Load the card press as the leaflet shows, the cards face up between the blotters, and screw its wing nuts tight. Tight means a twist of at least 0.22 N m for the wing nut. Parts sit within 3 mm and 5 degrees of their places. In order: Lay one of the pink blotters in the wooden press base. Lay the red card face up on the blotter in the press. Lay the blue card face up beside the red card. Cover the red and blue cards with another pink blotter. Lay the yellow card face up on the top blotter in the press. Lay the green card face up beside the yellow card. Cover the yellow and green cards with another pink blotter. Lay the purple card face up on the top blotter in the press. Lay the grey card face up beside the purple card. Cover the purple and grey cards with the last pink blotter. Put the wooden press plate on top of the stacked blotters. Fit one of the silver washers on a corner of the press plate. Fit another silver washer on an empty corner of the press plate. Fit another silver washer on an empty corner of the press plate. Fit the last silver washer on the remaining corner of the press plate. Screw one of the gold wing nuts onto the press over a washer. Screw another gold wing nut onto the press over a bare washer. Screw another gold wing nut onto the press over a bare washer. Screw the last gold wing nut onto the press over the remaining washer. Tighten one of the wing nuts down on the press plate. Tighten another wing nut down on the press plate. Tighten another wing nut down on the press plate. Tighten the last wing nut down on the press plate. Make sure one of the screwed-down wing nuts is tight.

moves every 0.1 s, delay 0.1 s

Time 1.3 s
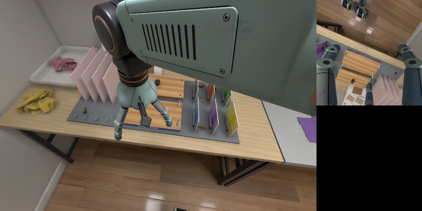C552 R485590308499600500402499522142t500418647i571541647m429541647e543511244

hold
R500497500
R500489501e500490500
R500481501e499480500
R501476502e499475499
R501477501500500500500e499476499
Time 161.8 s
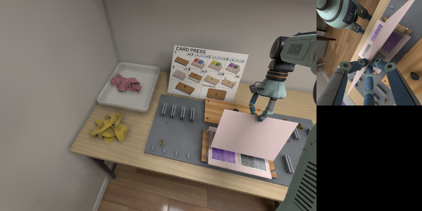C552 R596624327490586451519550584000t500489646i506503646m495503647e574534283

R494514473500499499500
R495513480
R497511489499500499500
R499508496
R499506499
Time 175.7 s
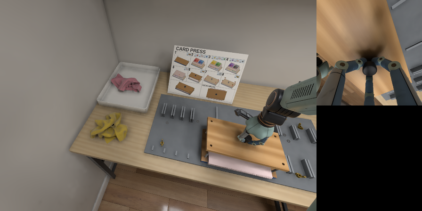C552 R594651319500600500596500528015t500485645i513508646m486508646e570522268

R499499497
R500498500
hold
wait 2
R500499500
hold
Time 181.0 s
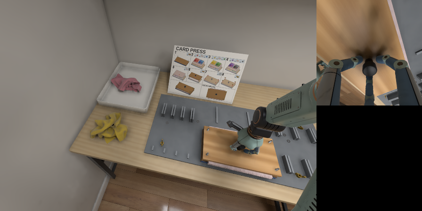C552 R593666318507600503595492531049t500468646i529517646m471517646e572528276

Rt500492501i502501500m498501500
hold
R500498500t500495501
R500493500
R500486500t500500501
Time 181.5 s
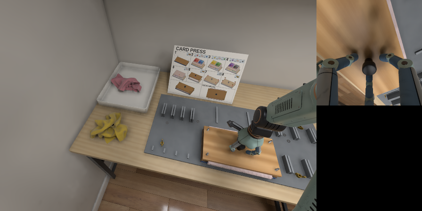C552 R593664318507600503595492531058t500461647i531518646m469518646e572527275

R500479499t500503500
R500478500
R500482500t500503499
R500489500499500500500
Rt500501500
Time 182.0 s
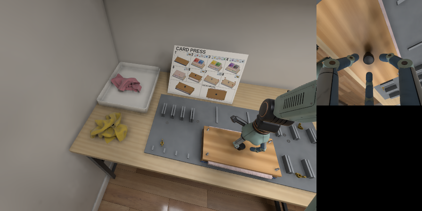C552 R593655318507600503595492531055t500464646i531518646m469518646e569522269

hold
hold
Rt500498501i502501501m498501501
Rt500486504i511506504m488507504
Rt500470504i526515504m474515504
Rt500463500i532518500m466519500
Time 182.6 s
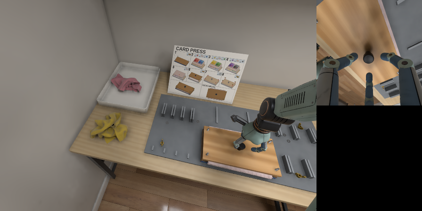C552 R593655318507600503595492531082t500450651i542524650m458524650e569522269

Rt500469496i529517496m471517496
Rt500482496m483510496
Rt500490497
hold
Rt500498500
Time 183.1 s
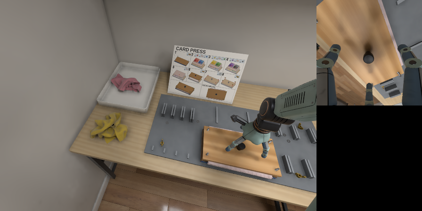C552 R593655318507600503595492531142t500418647i570541647m429541647e569522269

Rt500503500i498499500m502499500
R506498501t500514500i490494500m510494500
R514497503500501501500i490494500
R527496506500502501500t500510499i491494499m509495499
R541495508500503501500t500507500i491495499m509495499
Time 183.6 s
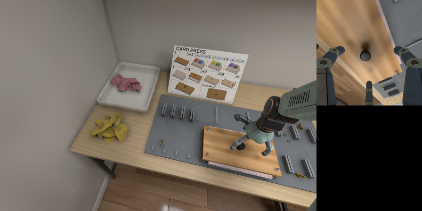C552 R600654319506600502595493529123t500430646i560535647m440535647e572523269

R551497510500504501500t500506500i490494500m509495500
R556501511499505501500t500505500i489494500m510494500
R558504512499505501500t500506500i489494500m511494500
R557507512500505501500t500507500i489494500m510494500
R557508511500505501500t500508500i489494499m510494500
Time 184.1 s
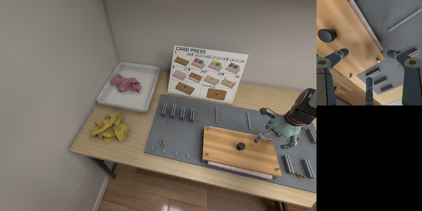C552 R629654325503600501598497521093t500440647i544526646m455526647e587533275

R558510511500504501500t500509500i489494495m510494496
R557514511500504501500t500509500i490494491m510494492
R554518511500504501500t500509500i489493488m512493487
R549523510500503500500t500511496i490494491m510494490
R545527509500503500500t500512492i491495495m510494494
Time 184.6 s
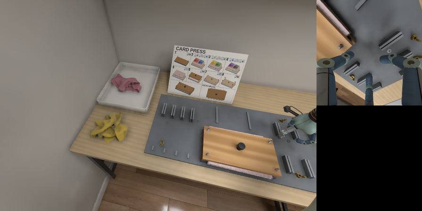C552 R659663331500600500599500514057t500455646i527516634m472516635e606554281

R535524507t500512489i492495498m509495498
R522516505t500513490i495497499m505497499
R511508502t500510494i495497500m505497500
R504503501501500499500t500507497i496498500m504498500
Rt500505499
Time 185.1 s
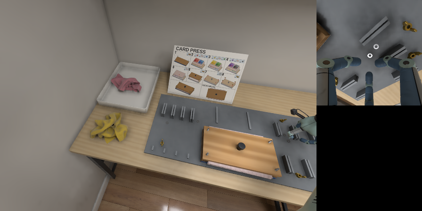C552 R670670334500600500599500512031t500473633i518510633m481511633e613567282

Rt500504500
Rt500504500
Rt500504499i497499498m503498498
Rt500504500i501500500m501500500
Rt500503498i496497497m505497497
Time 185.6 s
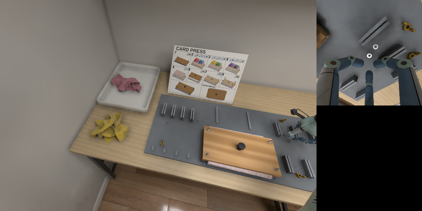C552 R670670334500600500599500512022t500479632i516509632m484509632e613567282

Rt500499500i500500501m500500501
Rt500500501i501501501m498501501
Rt500500501
hold
R500501500
R501506500
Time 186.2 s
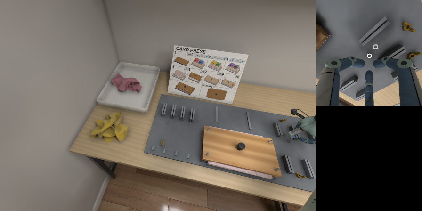C552 R670670334500600500599500512023t500480633i517510632m483510633e613567282

R501512500
R502518500
R502520500
R501517500
R500510500
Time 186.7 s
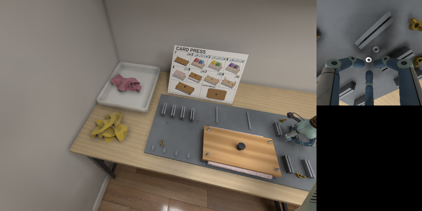C552 R671679334500600500599500512023t500480633i517510632m483510633e615573283

R499505500
hold
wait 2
R501500500
R501501500499500500500
R501503500
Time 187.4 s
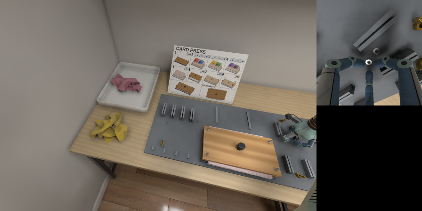C552 R671680334500600500599500512023t500480633i517510632m483510633e615573284

R500505500
R499505500
R500505500
R500505500
R500505500
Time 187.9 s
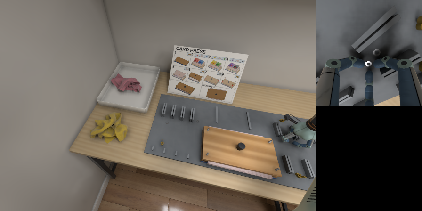C552 R671683334500600499599500512023t500480633i517510632m483510633e616576284

R500504500
R500504500
R500500500
hold
hold
hold
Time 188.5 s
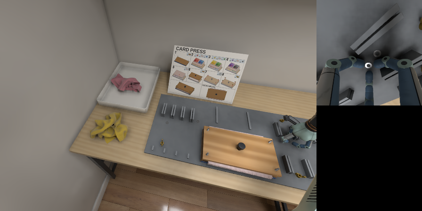C552 R671684334500600499599500512023t500480632i517510632m483510633e616576284

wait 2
Rt500505500i496498500m504497500
hold
Rt500505500i496497500m504497500
Rt500504500i496497500m505498500
Rt500504500i496497500m505498500
Rt500504500i496498500m505498500
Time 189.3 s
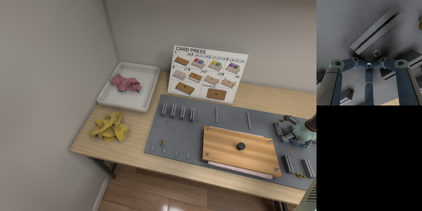C552 R671684334500600499599500512010t500487633i511506633m489506633e616576284

Rt500500499i499500500m501500500
Rt500502498i496498497m504498497
Rt500503497i495497495m505497495
Ri495497496m505497496
R500501500
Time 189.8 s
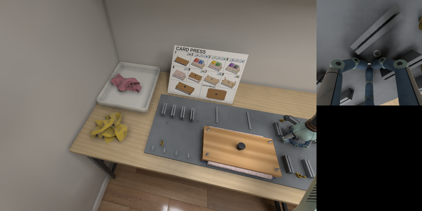C552 R671684334500600499599500512010t500487632i511506633m489506633e616576284

hold
hold
R500498500
R500494500
R498486500
R494479499
